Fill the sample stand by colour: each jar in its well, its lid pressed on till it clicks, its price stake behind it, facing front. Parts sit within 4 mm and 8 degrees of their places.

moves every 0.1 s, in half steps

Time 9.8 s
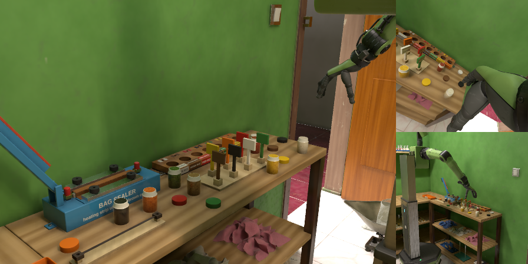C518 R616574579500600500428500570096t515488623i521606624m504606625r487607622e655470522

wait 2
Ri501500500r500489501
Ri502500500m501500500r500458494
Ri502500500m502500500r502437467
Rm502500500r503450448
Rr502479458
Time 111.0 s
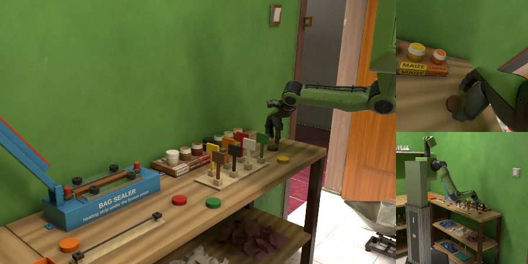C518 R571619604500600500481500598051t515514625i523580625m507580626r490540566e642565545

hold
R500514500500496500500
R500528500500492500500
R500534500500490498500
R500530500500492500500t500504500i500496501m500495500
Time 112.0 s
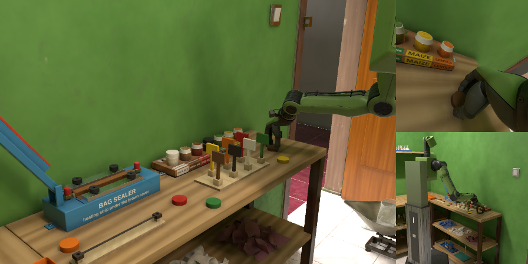C518 R571627604500600500473500596038t515518625i523572626m507571626r490540566e641566543

Rt500502499i500498499m500498499
Rt501508499i500498499m500497499r500500499
Rt501513498i500497499m499495498r500500497
R498498500t501514498i500495499m499494498
R489488496i499494499m500493498r500500497
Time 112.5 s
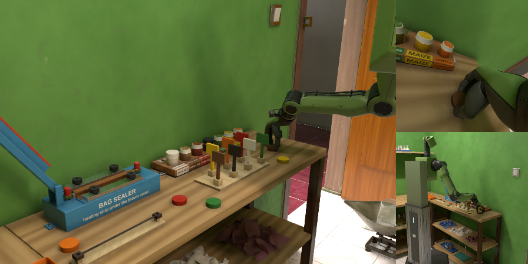C518 R570627604500600500473500596036t515520624i524571625m506571625r490540563e641566543

R473474491499496496500r500500497
R446464483497488493500
R424460471497478493500r500500497
R411460464497474495500
R407462462496472497500r500501497
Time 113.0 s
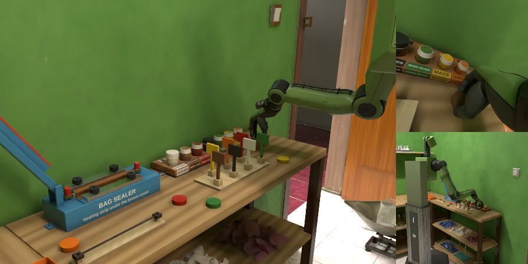C518 R553618598505600498458504591036t515520624i524571625m507571625r490540559e629568541

R405462461496472499500
R408466460496474501500
R408468458496474501500r499501499
R407470453496472501500
R407474449499470506500
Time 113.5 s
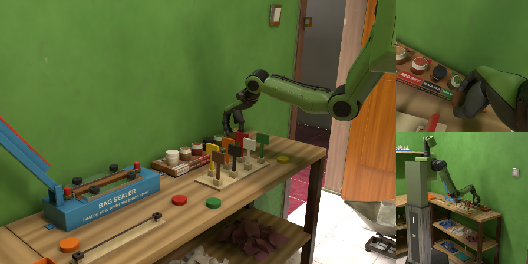C518 R531610588506600496439506579036t515520624i524571625m507571625r490542556e609568537

R410480448501470508500
R410486448501470508500
R405492449501472508500
R405496451501472508500
R405500449501472504500
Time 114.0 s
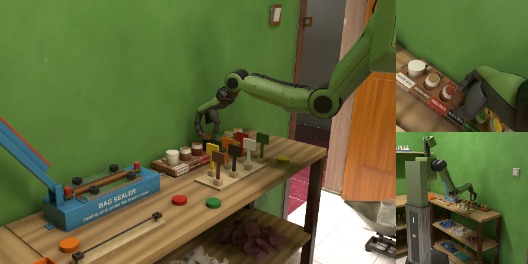C518 R504606574500600498418501558036t515520624i524571625m507571625r489542556e592565529

R410506446500472502500
R420510444502472500500
R441514451502476500500
R464516463502482500500
R483512481
